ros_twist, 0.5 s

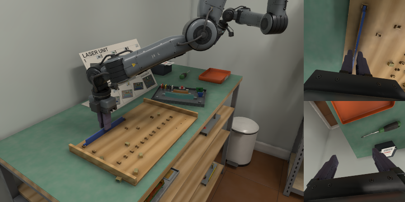R 398 -400 203, 48 -1 -88, 1 100 0, 94. L 352 537 41, 0 0 -100, -99 -12 0, 15. Base. Camera -256 975 499, 58 -69 -44, -76 -64 0

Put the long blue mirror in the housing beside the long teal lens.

right_twist: {linear: {x: 0.000, y: 0.000, z: 0.000}, angular: {x: 0.00, y: 0.00, z: 0.00}}
right_gripper: {position: 0.094}
left_twist: {linear: {x: 0.000, y: 0.000, z: -0.017}, angular: {x: 0.00, y: 0.00, z: 0.00}}
left_gripper: {position: 0.000}
cmd_vel: {linear: {x: 0.000, y: 0.000}, angular: {z: 0.000}}
